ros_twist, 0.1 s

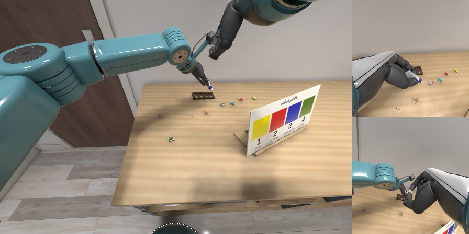R 519 -64 1105, 32 30 -90, 94 -23 25, 1, tips 18 35 107, 18 57 108, 6 45 63. L 669 -96 943, -1 -68 -73, -95 -23 23, 6, tips 14 -34 125, 24 -55 126, 6 -55 125. Base. Head 3 47. Camera 221 4 1201, 68 3 -73, 5 -100 0

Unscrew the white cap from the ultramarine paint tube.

right_twist: {linear: {x: 0.000, y: 0.000, z: 0.000}, angular: {x: 0.00, y: 0.00, z: 0.00}}
right_gripper: {position: 0.000}
right_thumb: {thumb_x: 0.000, thumb_y: 0.000, thumb_z: 0.000}
right_index: {index_x: 0.000, index_y: 0.000, index_z: 0.000}
right_middle: {middle_x: 0.000, middle_y: 0.000, middle_z: 0.000}
left_twist: {linear: {x: 0.028, y: -0.155, z: -0.116}, angular: {x: 0.15, y: -0.53, z: -0.38}}
left_gripper: {position: 0.000}
left_thumb: {thumb_x: 0.000, thumb_y: 0.000, thumb_z: 0.000}
left_index: {index_x: 0.000, index_y: 0.000, index_z: 0.000}
left_middle: {middle_x: 0.000, middle_y: 0.000, middle_z: 0.000}
cmd_vel: {linear: {x: 0.000, y: 0.000}, angular: {z: 0.00}}
head: {pan: 0.00, tilt: 0.00}
